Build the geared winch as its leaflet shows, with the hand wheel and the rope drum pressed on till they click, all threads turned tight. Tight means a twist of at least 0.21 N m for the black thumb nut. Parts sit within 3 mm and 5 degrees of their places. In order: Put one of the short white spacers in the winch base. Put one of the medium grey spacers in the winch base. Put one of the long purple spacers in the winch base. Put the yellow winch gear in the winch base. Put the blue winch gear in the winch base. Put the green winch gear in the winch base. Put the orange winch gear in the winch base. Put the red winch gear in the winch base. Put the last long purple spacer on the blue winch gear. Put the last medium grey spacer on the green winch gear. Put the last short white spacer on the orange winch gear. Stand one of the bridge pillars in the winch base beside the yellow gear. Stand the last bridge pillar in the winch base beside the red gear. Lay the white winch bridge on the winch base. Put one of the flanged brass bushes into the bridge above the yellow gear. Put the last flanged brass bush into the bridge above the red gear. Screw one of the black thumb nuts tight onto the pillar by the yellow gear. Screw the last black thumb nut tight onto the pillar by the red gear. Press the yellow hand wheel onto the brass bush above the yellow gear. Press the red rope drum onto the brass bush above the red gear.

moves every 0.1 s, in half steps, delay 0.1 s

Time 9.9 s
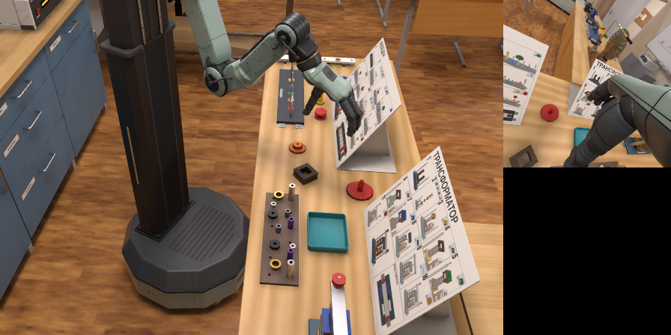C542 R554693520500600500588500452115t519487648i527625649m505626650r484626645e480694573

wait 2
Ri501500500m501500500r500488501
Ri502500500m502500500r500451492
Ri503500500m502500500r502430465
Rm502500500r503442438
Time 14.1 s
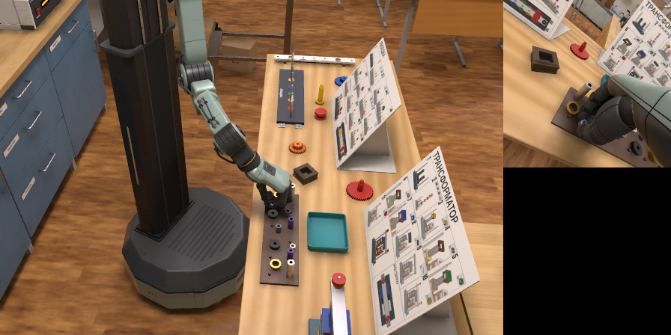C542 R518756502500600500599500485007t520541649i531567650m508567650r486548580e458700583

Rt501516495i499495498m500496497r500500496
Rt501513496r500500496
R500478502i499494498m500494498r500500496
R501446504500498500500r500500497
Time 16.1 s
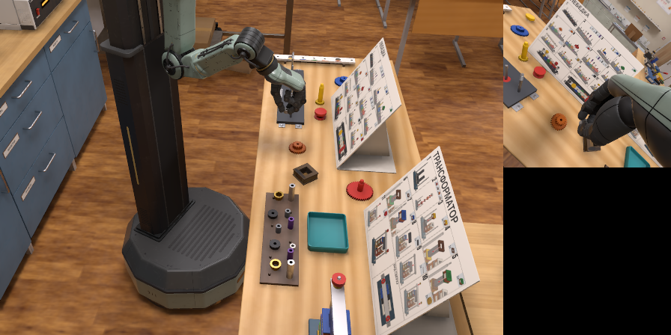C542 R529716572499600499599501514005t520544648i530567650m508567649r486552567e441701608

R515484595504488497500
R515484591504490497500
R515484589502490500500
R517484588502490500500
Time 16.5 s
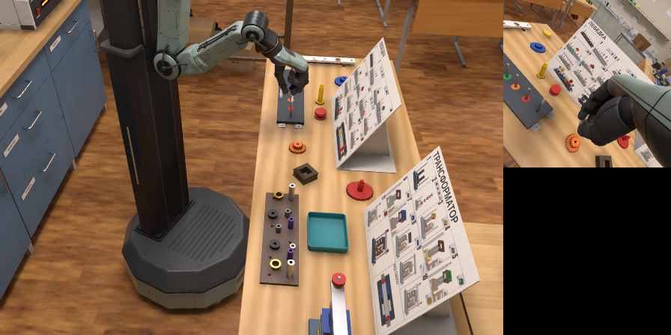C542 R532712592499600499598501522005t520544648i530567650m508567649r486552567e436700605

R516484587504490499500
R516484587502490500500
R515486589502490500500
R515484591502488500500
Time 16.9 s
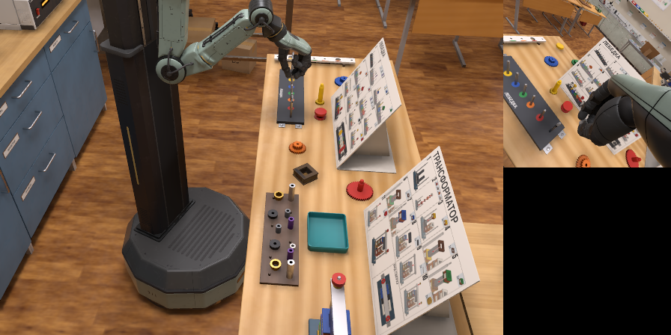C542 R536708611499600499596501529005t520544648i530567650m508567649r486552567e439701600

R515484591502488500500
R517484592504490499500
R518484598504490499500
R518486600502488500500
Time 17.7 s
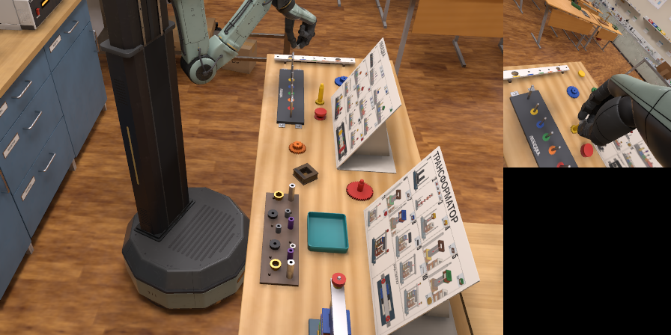C542 R542704651500600499590501544005t520544648i530567650m508567649r486552567e459701603

R503504520
hold
hold
hold
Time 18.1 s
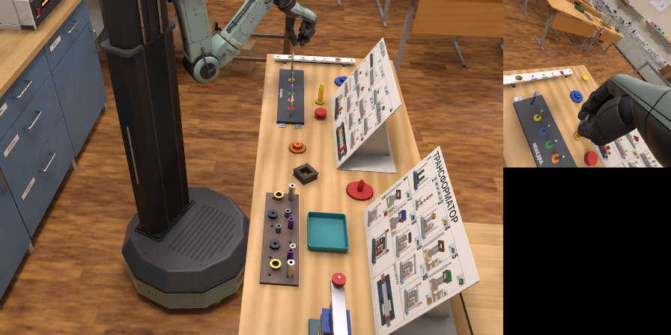C542 R543704654500600500589500545005t520544648i530567650m508567649r486552567e460701604

hold
R500502500
R500512500e500512500
R500526500e500528500
R500538500e500538500
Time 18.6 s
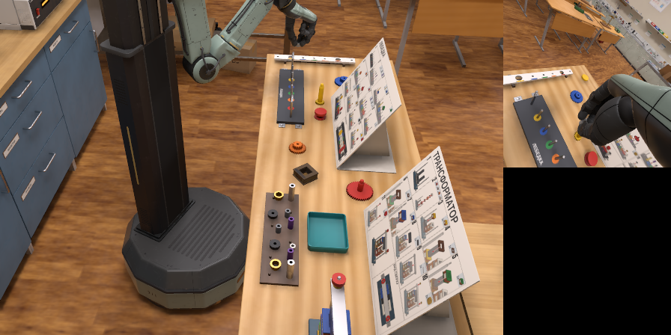C542 R543705654500600500589500545005t520544648i530567650m508567649r486552567e460702604

R500548500e495542497
R500552500e493542497
R500544500e498540498
R500538500e500540500
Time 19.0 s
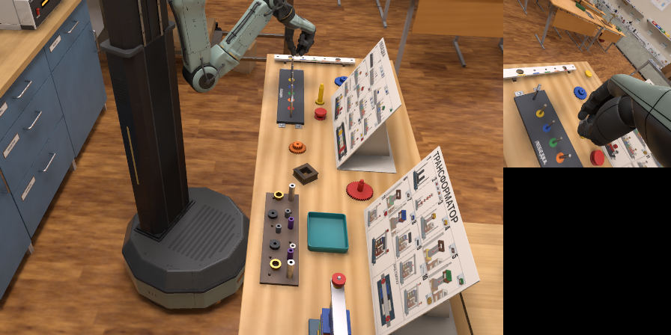C542 R543716654500600500589500545005t520544648i530567650m508567649r486552567e459711603

R500540500e500540500
R500540500e500540500
R500538500e500540500
R500536500e502540500
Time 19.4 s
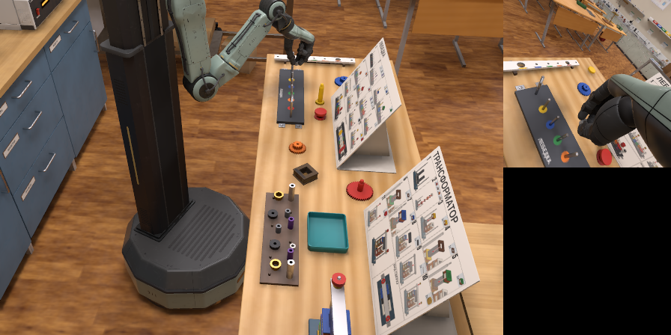C542 R543725654500600500589500545005t520544648i530567650m508567649r486552567e459720603

R500538500e500540500
R500540500e500540500
R500534500e504540501
R500522500t502511497m500495498e509536505
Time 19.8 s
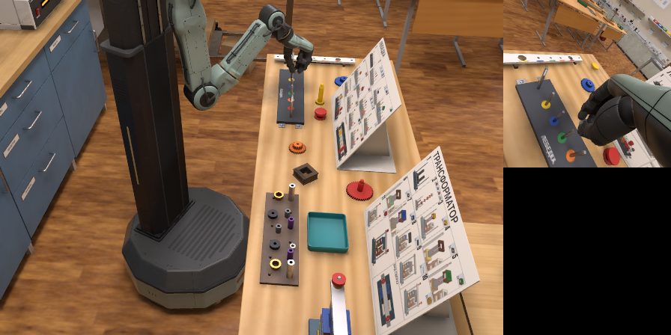C542 R543734654500600500589500545005t520544648i530567650m508567649r486552567e459729603

hold
hold
hold
hold
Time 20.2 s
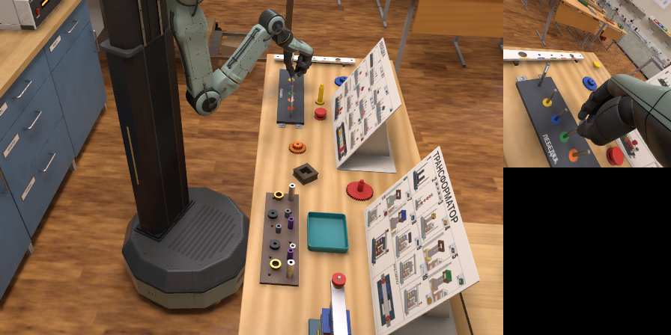C542 R543736654500600500589500545005t520543648i530567650m508567649r486552567e460733604

hold
R487504496
R479504493
R483502495
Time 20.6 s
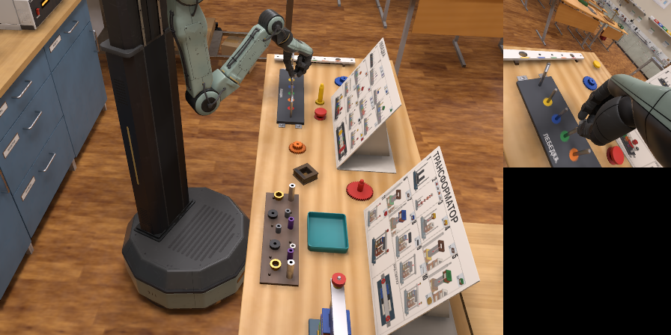C542 R542737654500600500589500545005t520543648i530567650m508567649r486552567e459733603

hold
hold
hold
hold
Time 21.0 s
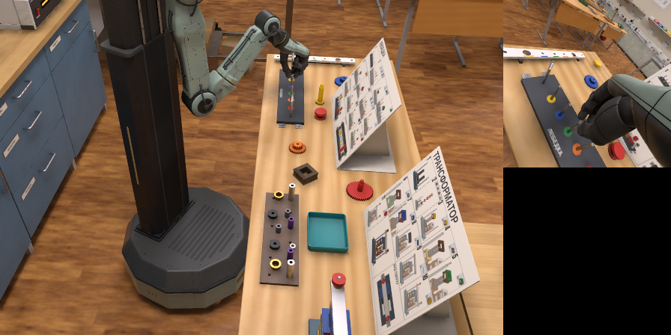C542 R540737653500600500589500545005t520543648i530567650m508567649r486552567e457734602

R500500500
R500504500
R502506502
R502510502
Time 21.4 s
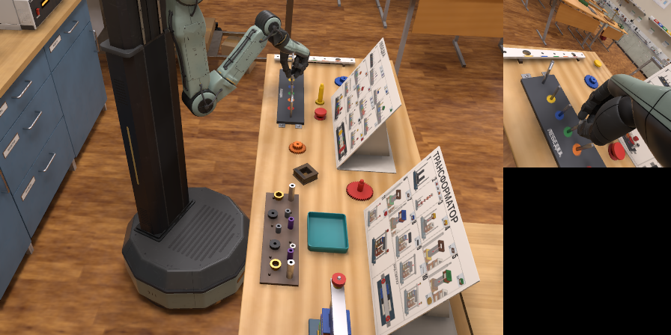C542 R540737653500600500589500545005t520543648i530567650m508567649r486552567e457734602

R500510500
R500510498
R500510500
R500510500
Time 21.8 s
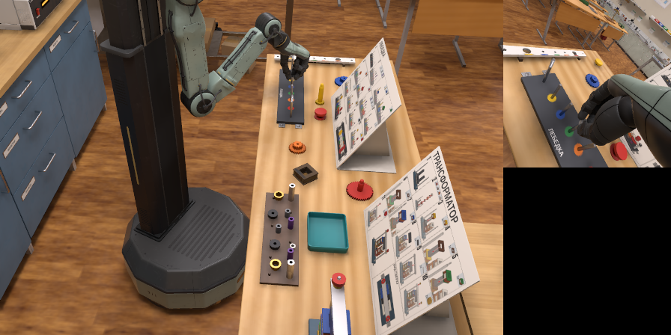C542 R540740653500600500589500545005t520543648i530567650m508567649r486552567e455734601

R500510500
hold
hold
hold
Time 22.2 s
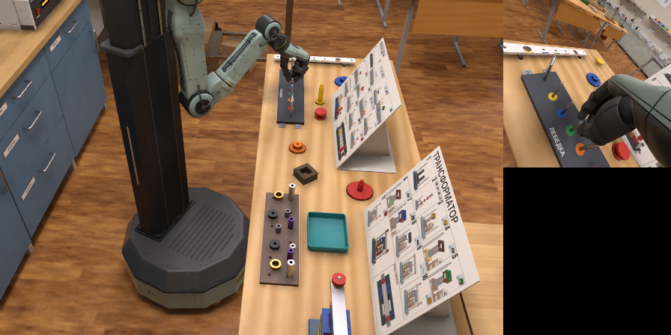C542 R540741653500600500589500545005t520543648i530567650m508567649r486552567e455734601

R500522500
R500544500
R500550500
R498546498
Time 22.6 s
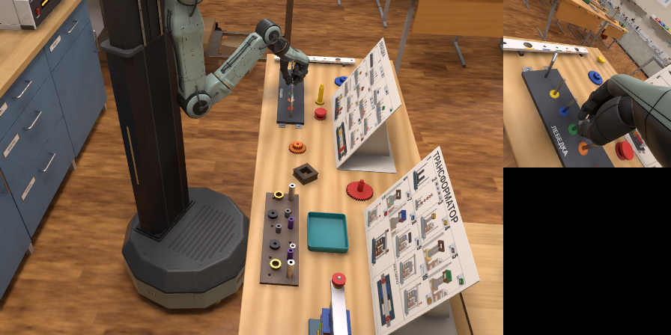C542 R540747653500600500589501545005t520543648i530567650m508567649r486552567e451734599

R500536500
R500526500t501509497i499495498m500497498
R500514500t500503499i500498499m500499499
R500506500t500499500i500501500m500501500
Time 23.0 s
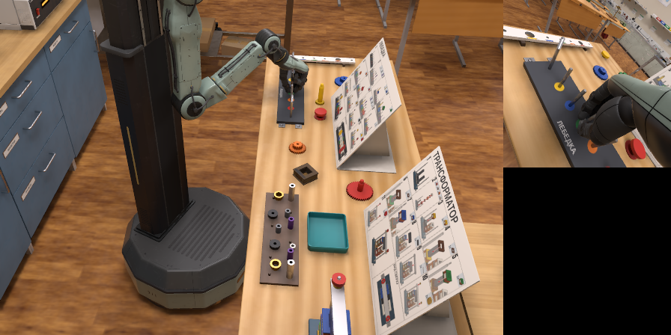C542 R540754653500600500589500545005t520543648i530567650m508567649r486552567e448734597

hold
Rt500499500i500501500m500501500
Rt500499500i500501500m500501500
Rt500497500i500503500m500503500
Rt500494500i500508500m500508500r500498504
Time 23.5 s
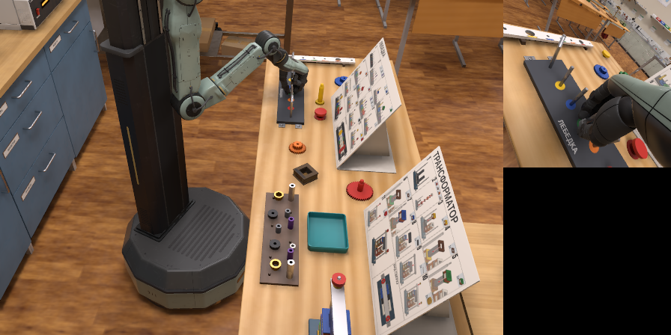C542 R540755653500600500589500545009t520541649i531569650m508569649r486552567e448734597

Ri500506500m500507500r500497507
Rm500504500r500497508
R500494500r500499507
R500464500r500500505
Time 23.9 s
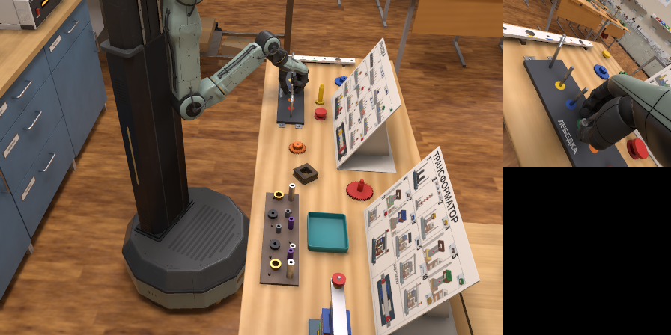C542 R540755653500600500589500545022t520536649i531576650m508577649r487548575e448734597

R499430496i500501500m500501500r500500503
R503416481500506500500r500500502
R506418463500514500500
R512436435500522502500
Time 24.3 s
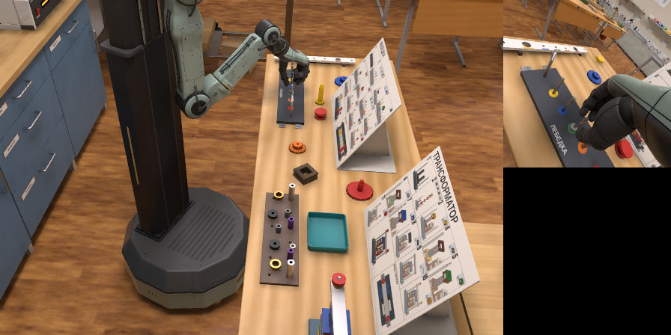C542 R540740650501600500591499542023t520535649i531577650m508577649r487548579e455734601

R516458410498530502500
R516474398498534500500
R515480396498534500500
R515484394498532500500
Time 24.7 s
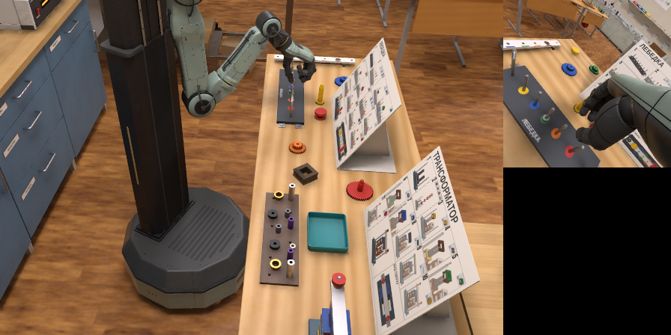C542 R543732634500600501597499524023t520535649i531577650m508577649r486549579e456734601

R515486394498532500500
R513488393498534500500
R511488393496534501500
R509488393496534501500
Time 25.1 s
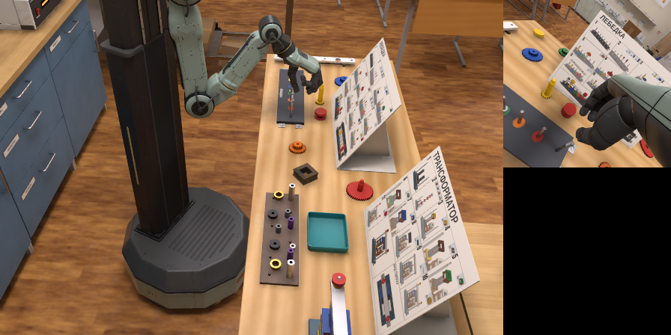C542 R546728611500600502600500499023t520535649i531577650m508577649r486549579e457734600

R505488394498534500500
R503488392498534502500
R501488392496532501500
R497488393496532501500
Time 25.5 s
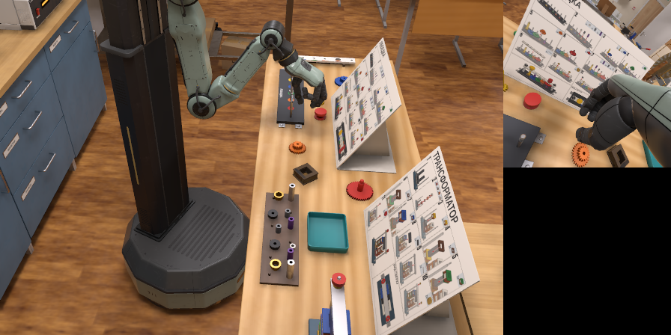C542 R548726587500600502597500474023t520535649i531577650m508577649r486549579e462733598

R494488391498534500500
R490488392498534500500
R487488393498534500500
R485488393498534500500
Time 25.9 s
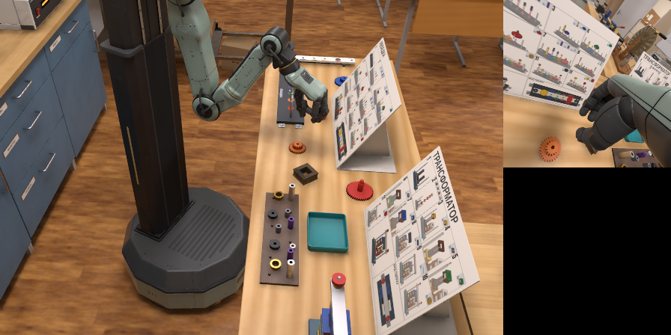C542 R547723564500600501587500451023t520535649i531577650m508577649r486549579e468732593

R483488393496534503500
R479488396496534503500
R475488397498534500500
R473488395498532500500
